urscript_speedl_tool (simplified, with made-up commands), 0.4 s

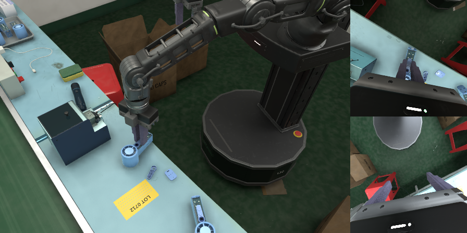R 38 467 810, 0 100 0, 38 0 -92, 110. L -109 694 530, -3 100 -5, 85 0 -53, 14. Camera 746, 0 74 67, 100 0 0

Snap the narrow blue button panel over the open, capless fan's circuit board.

right: speedl(in_tool([0.000, 0.000, 0.000, 0.00, 0.00, 0.00]), a=5)
right: rq_move(0)
left: speedl(in_tool([0.000, 0.000, 0.000, 0.00, 0.00, 0.00]), a=5)
left: rq_move(157)
